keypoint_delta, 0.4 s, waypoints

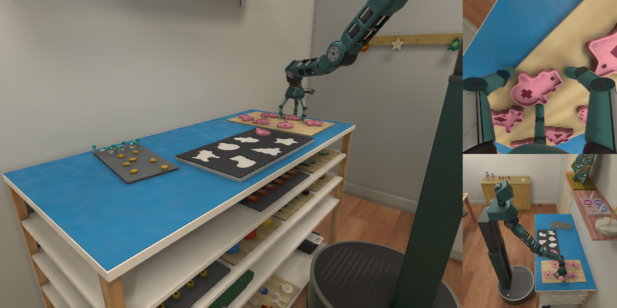R 314 309 1403, 0 100 0, -38 0 -92, 94, tips 0 -55 152, 48 28 153, -48 28 153. Base. Camera 1115, 0 34 94, 100 1 0

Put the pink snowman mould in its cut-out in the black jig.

R500500500497500491503500508t500505500i496498500m504498500
